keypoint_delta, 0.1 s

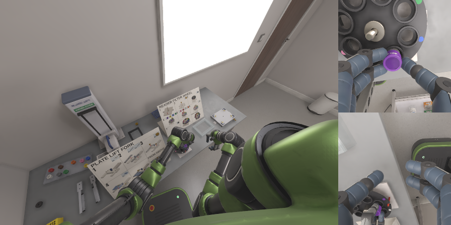R 289 763 345, -11 99 5, 36 9 -93, 30, tips 0 -24 146, 12 23 146, -12 23 146. L 126 808 354, 0 100 1, 95 0 32, 16, tips 0 16 146, 12 -18 146, -12 -16 146. Base. Camera 1678, 0 77 64, 100 0 0

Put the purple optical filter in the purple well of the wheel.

R500500500498499504501500495t500500500i500500500m500499500 L501501499485500497514500507t500494498i500506498m500504498 B500500500
